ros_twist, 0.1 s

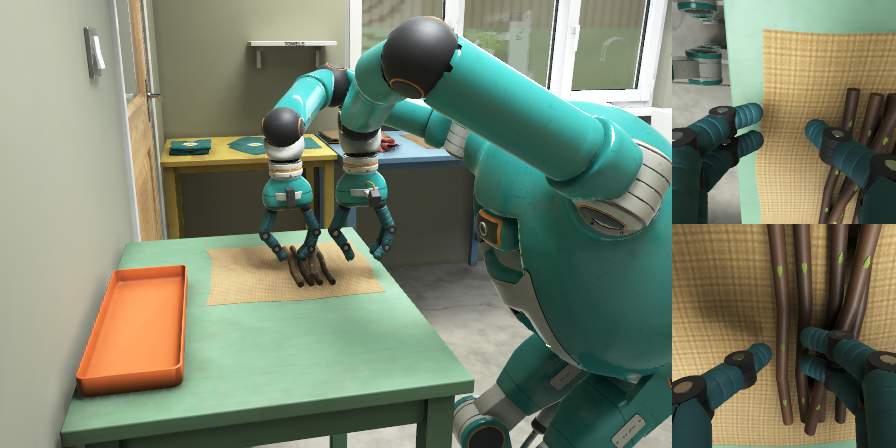R 494 -138 834, -4 -1 -100, -100 -3 4, 21, tips 0 -18 145, 12 20 146, -12 19 146. L 373 -65 853, -4 0 -100, 100 1 -4, 31, tips 0 24 145, 12 -24 147, -12 -23 146. Base. Camera 623 912 1220, -19 -93 -30, -98 20 0

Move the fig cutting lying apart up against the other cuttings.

right_twist: {linear: {x: -0.077, y: -0.042, z: 0.097}, angular: {x: 0.00, y: 0.00, z: 0.00}}
right_gripper: {position: 0.021}
right_thumb: {thumb_x: 0.000, thumb_y: -0.009, thumb_z: 0.000}
right_index: {index_x: 0.000, index_y: -0.010, index_z: 0.000}
right_middle: {middle_x: 0.000, middle_y: 0.000, middle_z: 0.000}
left_twist: {linear: {x: 0.000, y: 0.000, z: 0.000}, angular: {x: 0.00, y: 0.00, z: 0.00}}
left_gripper: {position: 0.031}
left_thumb: {thumb_x: 0.000, thumb_y: 0.000, thumb_z: 0.000}
left_index: {index_x: 0.000, index_y: 0.000, index_z: 0.000}
left_middle: {middle_x: 0.000, middle_y: 0.000, middle_z: 0.000}
cmd_vel: {linear: {x: 0.000, y: 0.000}, angular: {z: 0.00}}
